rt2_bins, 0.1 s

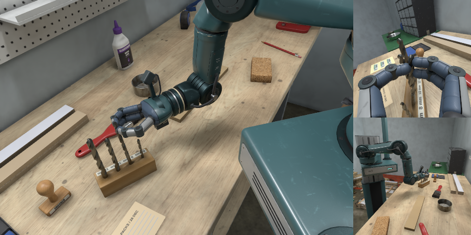R 289 391 132, -37 93 0, 91 36 -21, 1, tips 0 -9 107, 10 7 109, -10 7 109. Camera -100 314 494, 73 -10 -68, -20 -98 -8

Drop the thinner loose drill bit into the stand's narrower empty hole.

0 127 127 128 129 124 128 255 128 128 128 128 128 128 128 128 128
